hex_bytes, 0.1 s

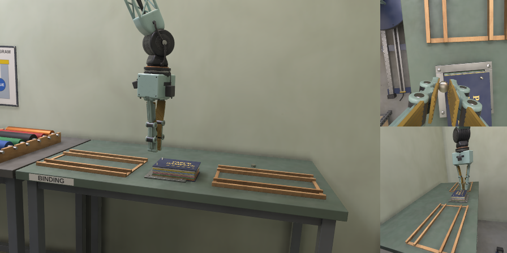R -108 249 1042, 0 100 1, 40 -1 92, 18. Base. Camera 369, 1 17 99, 100 -5 0

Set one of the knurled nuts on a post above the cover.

80281A7FB7FD801719F3A800800800
